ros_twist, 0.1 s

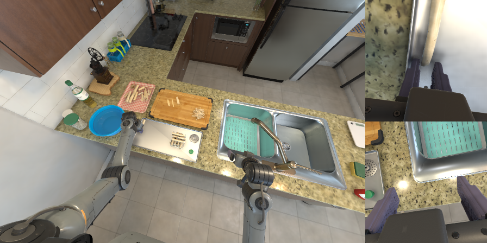R 429 -231 1161, 50 0 -87, 0 -100 0, 94. L 496 428 930, 0 0 -100, 0 -100 0, 22. Base. Head 15 63. Camera 221 16 1814, 44 12 -89, 26 -97 0

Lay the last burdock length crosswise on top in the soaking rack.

right_twist: {linear: {x: 0.000, y: 0.000, z: 0.000}, angular: {x: 0.00, y: 0.00, z: 0.00}}
right_gripper: {position: 0.094}
left_twist: {linear: {x: 0.000, y: 0.000, z: 0.000}, angular: {x: 0.00, y: 0.00, z: 0.00}}
left_gripper: {position: 0.011}
cmd_vel: {linear: {x: 0.000, y: 0.000}, angular: {z: 0.00}}
head: {pan: 0.00, tilt: 0.00}
